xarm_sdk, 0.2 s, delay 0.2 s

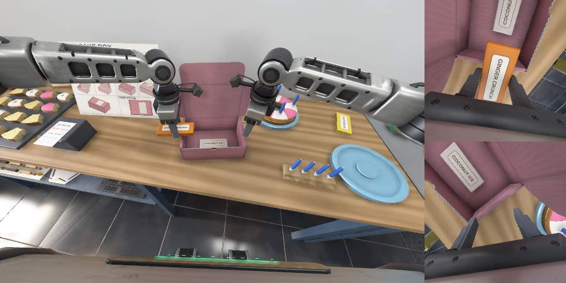R 473 -113 122, 14 6 -99, 93 -34 11, 70. L 458 138 111, 0 0 -100, -100 -6 0, 52. Base. Head 2 52. Camera 115 3 478, 62 2 -79, 3 -100 0
right.set_servo_cartesian([473.2, -112.6, 122.4, 173.5, -5.9, 70.8])
right.set_gripper_position(538)
left.set_servo_cartesian([457.9, 137.6, 110.9, -179.8, -0.1, -86.4])
left.set_gripper_position(399)
base.move(0.0, 0.0, 0.0)
head.move(1.9, 52.0)

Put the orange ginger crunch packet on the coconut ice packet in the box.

right.set_servo_cartesian([484.5, -198.6, 128.0, 170.6, -11.2, 54.8])
left.set_servo_cartesian([460.1, 100.8, 111.3, -179.7, -0.2, -86.4])
left.set_gripper_position(377)
